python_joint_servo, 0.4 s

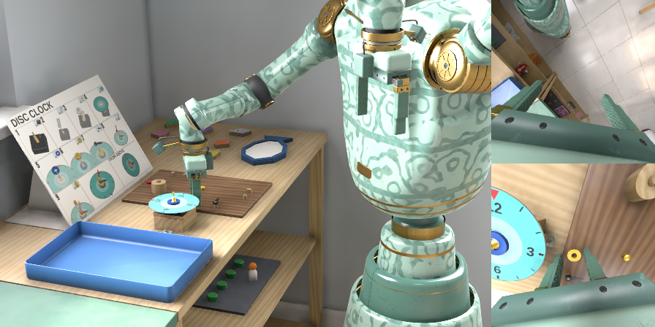R joints 38 42 -41 100 89 -116 -90, 461 -282 29, 1 1 -100, -24 -97 -1, 39. L joints 17 141 2 126 163 -85 49, 335 339 394, 0 0 -100, 0 100 0, 110. Torso joints 292. Base. Camera 1063 1480 825, -36 -86 -36, -92 40 -3
right.servo_j([0.668, 0.742, -0.717, 1.752, 1.553, -2.032, -1.575])
right.gripper.move(0.039)
left.servo_j([0.302, 2.453, 0.037, 2.203, 2.849, -1.477, 0.863])
left.gripper.move(0.110)
torso.move(0.292)
base.move(0.000, 0.000, 0.000)

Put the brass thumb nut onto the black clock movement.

right.servo_j([0.658, 0.735, -0.717, 1.740, 1.529, -2.013, -1.593])
